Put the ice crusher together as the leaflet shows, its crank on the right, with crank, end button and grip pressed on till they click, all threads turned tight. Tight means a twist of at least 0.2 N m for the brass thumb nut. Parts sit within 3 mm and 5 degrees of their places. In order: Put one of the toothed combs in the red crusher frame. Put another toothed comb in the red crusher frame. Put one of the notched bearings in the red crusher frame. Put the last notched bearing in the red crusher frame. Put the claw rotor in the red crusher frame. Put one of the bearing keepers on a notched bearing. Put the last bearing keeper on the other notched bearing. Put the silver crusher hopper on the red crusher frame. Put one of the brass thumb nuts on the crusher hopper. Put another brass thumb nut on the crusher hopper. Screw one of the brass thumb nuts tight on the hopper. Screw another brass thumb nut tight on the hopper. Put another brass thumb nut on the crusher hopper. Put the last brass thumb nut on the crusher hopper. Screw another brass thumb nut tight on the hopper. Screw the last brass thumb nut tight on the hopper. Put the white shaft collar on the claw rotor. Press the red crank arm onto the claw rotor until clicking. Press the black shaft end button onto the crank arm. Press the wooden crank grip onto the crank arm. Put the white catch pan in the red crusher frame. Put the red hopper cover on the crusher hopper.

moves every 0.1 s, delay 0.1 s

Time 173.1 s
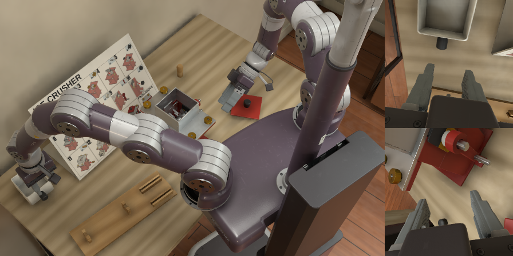C557 R531811476446567450498559581062e569706492 L394815408500600500574500568044e441707396

R518505467480523467500
R518506466482522467500
R517507466485521467500
R515507468488520466500
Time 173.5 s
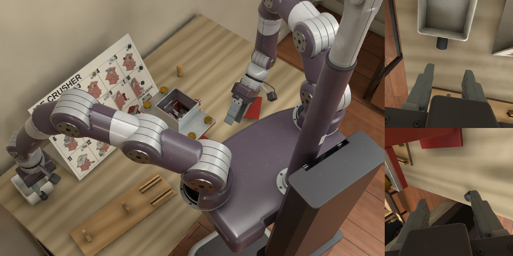C557 R538814462463575445553565553062e564702490 L394815408500600500574500568044e441707396

R513509471491519466500
R512511473494518467500
R509513478498517469500
R507515482500516471500
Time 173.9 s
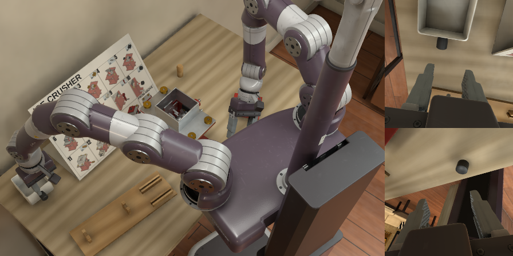C557 R543818451484581443588538529062e552702485 L394815408500600500574500568044e441707396

R505516487502514476500
R503514492503511483500
R502508496502507491500
hold
